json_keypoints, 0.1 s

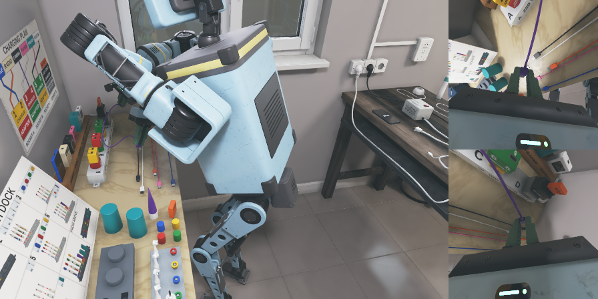R 558 -99 968, 52 -15 -84, 83 -14 53, 11. L 321 115 956, 12 50 -86, -34 -79 -51, 15. Base. Camera -304 855 1580, 30 -76 -58, -93 -38 2
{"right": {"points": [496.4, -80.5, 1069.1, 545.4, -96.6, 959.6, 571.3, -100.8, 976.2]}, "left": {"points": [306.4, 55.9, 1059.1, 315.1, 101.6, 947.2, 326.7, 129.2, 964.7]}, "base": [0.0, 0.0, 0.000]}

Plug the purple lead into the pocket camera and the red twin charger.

{"right": {"points": [512.9, -38.5, 1068.3, 572.2, -31.5, 963.7, 587.4, -39.8, 973.7]}, "left": {"points": [296.3, 59.4, 1054.9, 332.1, 112.8, 953.1, 332.6, 129.5, 964.0]}, "base": [-0.1, 0.1, 0.000]}
